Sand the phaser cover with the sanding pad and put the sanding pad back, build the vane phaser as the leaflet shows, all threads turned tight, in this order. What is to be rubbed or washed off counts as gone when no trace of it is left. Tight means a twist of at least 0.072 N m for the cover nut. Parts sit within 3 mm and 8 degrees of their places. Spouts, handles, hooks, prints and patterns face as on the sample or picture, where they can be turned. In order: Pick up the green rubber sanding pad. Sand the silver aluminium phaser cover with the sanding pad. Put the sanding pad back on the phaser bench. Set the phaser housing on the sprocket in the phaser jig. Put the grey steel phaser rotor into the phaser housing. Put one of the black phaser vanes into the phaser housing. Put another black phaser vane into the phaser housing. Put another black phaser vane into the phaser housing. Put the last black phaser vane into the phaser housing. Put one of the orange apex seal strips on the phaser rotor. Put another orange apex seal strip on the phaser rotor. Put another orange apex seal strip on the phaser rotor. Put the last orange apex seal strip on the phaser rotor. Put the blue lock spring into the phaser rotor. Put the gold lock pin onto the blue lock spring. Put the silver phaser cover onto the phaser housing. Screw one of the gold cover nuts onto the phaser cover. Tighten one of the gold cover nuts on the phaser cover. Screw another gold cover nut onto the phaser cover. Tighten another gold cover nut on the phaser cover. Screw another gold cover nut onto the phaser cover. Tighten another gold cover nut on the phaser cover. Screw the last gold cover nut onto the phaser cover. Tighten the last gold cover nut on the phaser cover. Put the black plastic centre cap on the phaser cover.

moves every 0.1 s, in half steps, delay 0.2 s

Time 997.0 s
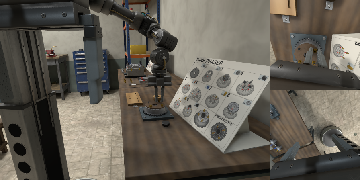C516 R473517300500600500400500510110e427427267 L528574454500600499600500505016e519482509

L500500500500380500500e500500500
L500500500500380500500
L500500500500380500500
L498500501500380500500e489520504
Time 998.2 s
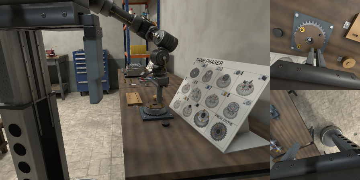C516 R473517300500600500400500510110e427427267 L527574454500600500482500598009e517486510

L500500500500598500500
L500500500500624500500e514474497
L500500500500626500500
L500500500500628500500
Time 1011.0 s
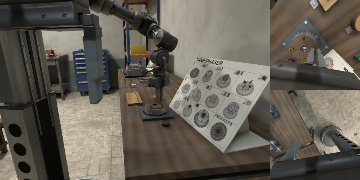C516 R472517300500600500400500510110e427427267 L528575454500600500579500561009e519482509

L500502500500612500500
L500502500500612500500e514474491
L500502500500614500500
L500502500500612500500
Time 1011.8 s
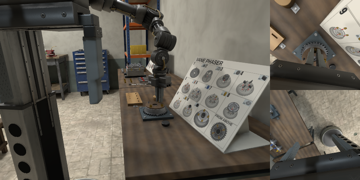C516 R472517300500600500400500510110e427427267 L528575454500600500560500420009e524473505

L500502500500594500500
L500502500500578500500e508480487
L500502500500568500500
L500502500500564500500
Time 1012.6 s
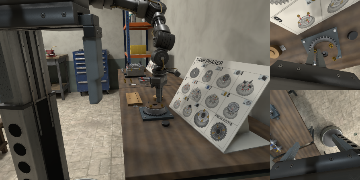C516 R472517300500600500400500510110e427427267 L528575454500600500449500414009e528464500

L500502500498566501500
L500500500500480500500e500500500
hold
hold
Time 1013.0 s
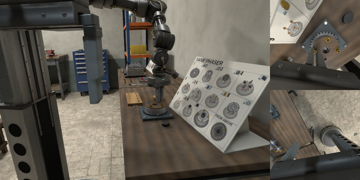C516 R472517300500600500400500510110e427427267 L528575454500600499419499441009e528463499

hold
hold
L500500500500520500500
L500500500500538500500
L500500500500532500500e500500500
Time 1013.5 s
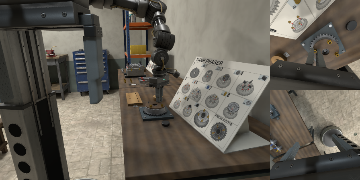C516 R472517300500600500400500510110e427427267 L528575454500600500434500425009e528464500

hold
L501500502500504500500
hold
hold
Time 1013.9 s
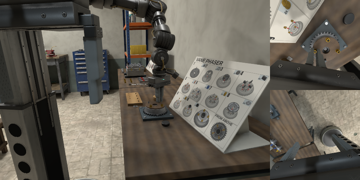C516 R473517300500600500400500510110e427427267 L528575454500600500422500438009e528464499

L501500502500500500511
hold
L500500500
hold
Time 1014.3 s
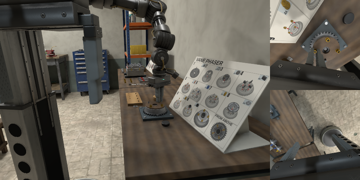C516 R472517300500600500400500510110e427427267 L528575454500600500421500438014e528464500

hold
hold
L500492500
L500480500
L498460501
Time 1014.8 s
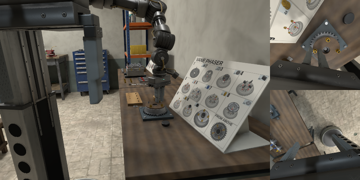C516 R473517300500600500400500510110e427427267 L528575454500600500421500438020e528464499

L495442504
L481424513
L465418521
L449418530
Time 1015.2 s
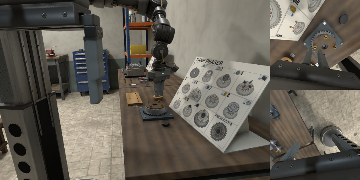C516 R473517300500600500400500510110e427427267 L527566454500600500421500438020e529459501

L442426535
L446438533
L455450528
L470466519
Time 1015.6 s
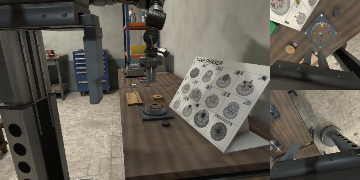C516 R472517300500600500400500510110e427427267 L517550460500600500421500438020e529448509

L482480510
L491490505
hold
L500500500
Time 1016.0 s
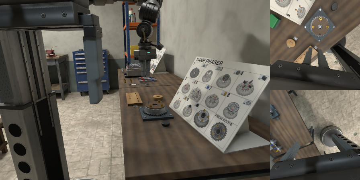C516 R472517300500600500400500510110e427427267 L511543464500600500421500438020e528443513

hold
hold
B500500503
B501500510
B503500522
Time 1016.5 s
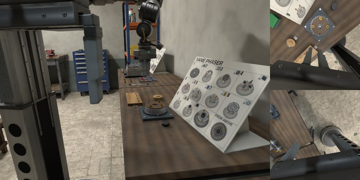C516 R473517300500600500400500510110e427427267 L511543464500600500421500438020e528443513

B505500534
R505500502 L501502504 B506500546
R506500504 B507500555
L499500504 B508500564
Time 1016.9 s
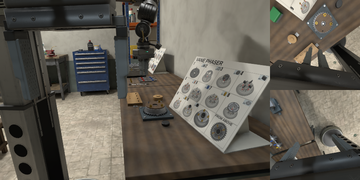C516 R482517305500600500400500503110e436427268 L509543470500600500426500433020e524443520

B509501570
B510501576
R501498502 B510501580
B510501581
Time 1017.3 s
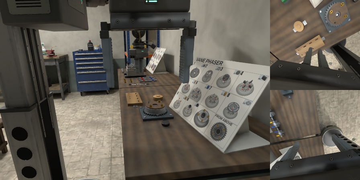C516 R508517321500600500401500484110e468427276 L503543489500600500440500420020e509443539

B511501584
B511501582
B510501577
B509501572
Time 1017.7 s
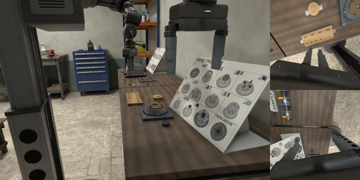C516 R535517348500600500408500461110e506427294 L490543509500600500460500408020e485443559

R497500499 B509501565
B508501557
B506500549
R499500498 B504500539
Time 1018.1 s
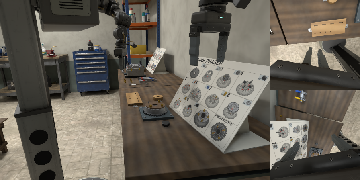C516 R552517375500600500418500443110e536427317 L476543524500600500479500402020e459443572

R499500496 B503500528
B502500516
R498500494 L503500497
L503500497e509492495
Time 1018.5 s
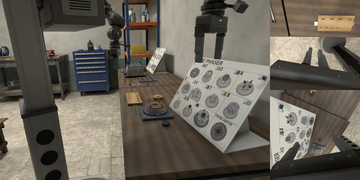C516 R558517389500600500424500435110e550427333 L467543530500600500490500401020e444443577

Le508490497
hold
hold
hold
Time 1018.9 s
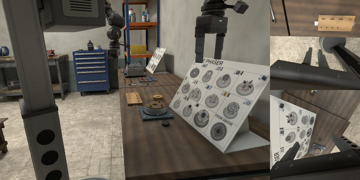C516 R559517389500600500424500435110e551428333 L467543530500600500490500401020e444442577

hold
hold
hold
R500504500 L500504500
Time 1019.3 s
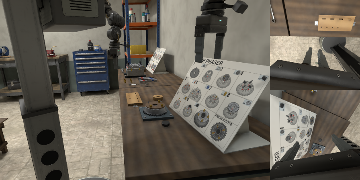C516 R558517389500600500424500435110e551428333 L467543530500600500490500401020e444441577

R500516500e500516500 L500516500e500516500
R500532500e500534500 L498534501e500532500
R500548500e500544500 L500548500e500546500
R500554500e501548502 L500552500e500552500
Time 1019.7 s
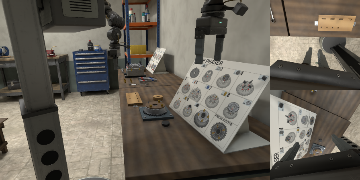C516 R558520389500600500424500435110e551429333 L467545530500600500490500401020e444443577

R500552500e500550500 L502550499e500552500
R498542501e499546498 L500542500e500542500
R498526501e497536497 L500526500e500528500
hold
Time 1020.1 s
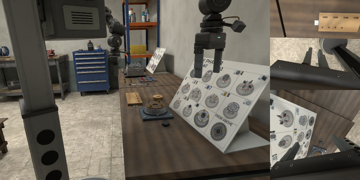C516 R559530389500600500424500435110e551438334 L467556530500600500490500401020e444453577

hold
hold
hold
hold
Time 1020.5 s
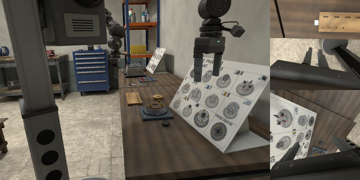C516 R558532389500600500424500435110e550443333 L467558530500600500490500401020e444456577

R502502493500502500460
R502504482503506501460
R505506466505514502460
R511510452506520506460
R517516439509526508460
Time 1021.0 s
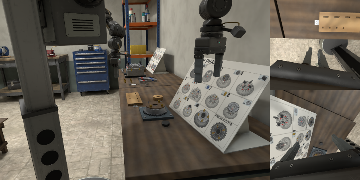C516 R559533388499600501423500436107e549444331 L467558530500600500490500401020e444456577

R522520433513532508460
R526522434515534507462
R531522437515534507500e443540450
R535524442515534506500
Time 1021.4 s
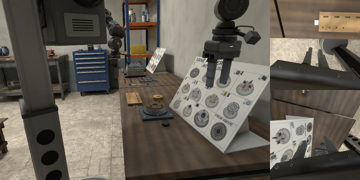C516 R562535377495600508413500450050e539453319 L467558530500600500490500401020e444456577

R538526449516534505500
R540528455516534505500e471510478
R543528460518534502500e482498483
R547530465518532502500
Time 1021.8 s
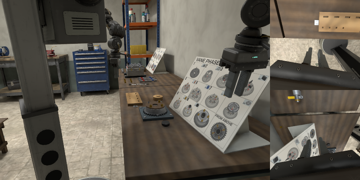C516 R569540365494598521404500473026e529461311 L467558530500600500490500400020e444456577

R549532471519532500500
R554532477521532499500
R553536482521534499500
R557536489520532497500
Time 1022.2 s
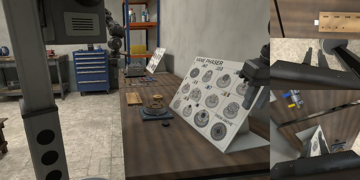C516 R578546357498594535400499496026e527460309 L467558530500600500490500400020e444456577

R561540494521532495500
R564542501521532493500
R566546509521532493500
R572548520523532492500
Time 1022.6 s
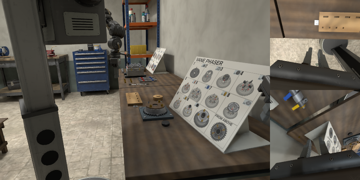C516 R590554354508588547402500518026e530460311 L467558530500600500490500400020e444456577

R575552529522532490500
R574556542520530491500e552554558
R571558554520526489500e535580552
R561556555518522490500 L498500501
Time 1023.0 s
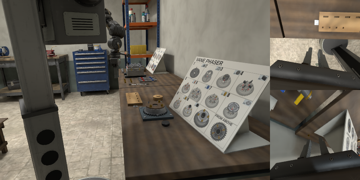C516 R604564357524579556408500539026e540462320 L467558530500600500490500400020e444456577

R548550553514518493500
R531530540509510495500
R518516528503506497500
R507506514
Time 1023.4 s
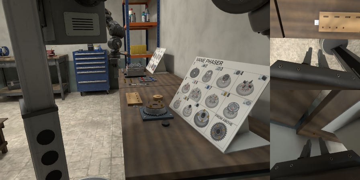C516 R617574366536571560415500552026e546477330 L467558530500600500490500400020e444456577

R502502506
L500500500
hold
hold
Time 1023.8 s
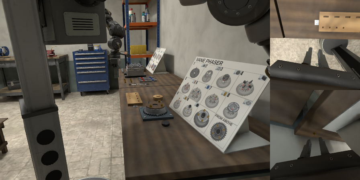C516 R619576370539570560416500554026e547480332 L467558530500600500490500401020e444456577

R501504504502498499500
R504506507502496499500
R509514514500492500500
R516518522500490500500
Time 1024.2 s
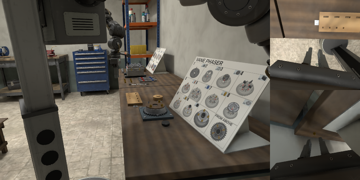C516 R619576370539569561416500554026e547480333 L467558530500600500490500401020e444456577

R517524526500490500500
R517528526500492500500
R515528525500494500500
R512526523500494500500
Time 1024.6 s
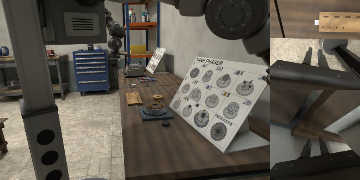C516 R622580374535569563412500548026e549487339 L467558530500600500490500400020e444456577

R510518518
R506512511
hold
hold
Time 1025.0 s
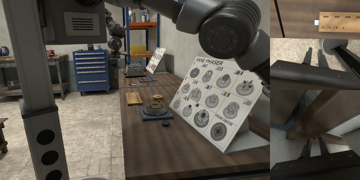C516 R625585378532569565411499545026e550496347 L467558530500600500490500400020e444456577

R500500500
R500500500500500500497
hold
R500500500500500500497
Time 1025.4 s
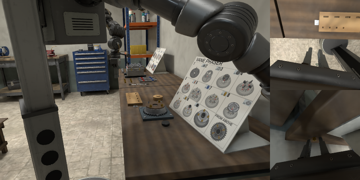C516 R625586379532569565411500545026e550497348 L467558530500600500490500401020e444456577

hold
R498500501500500500497
hold
R500500500500500500497
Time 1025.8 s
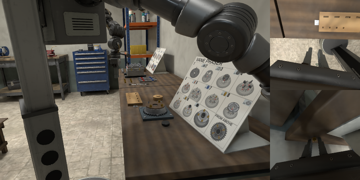C516 R625586379532569565411500545017e550498349 L467558530500600500490500400020e444456577

hold
R500500500500500500497
hold
R500498500500500500497
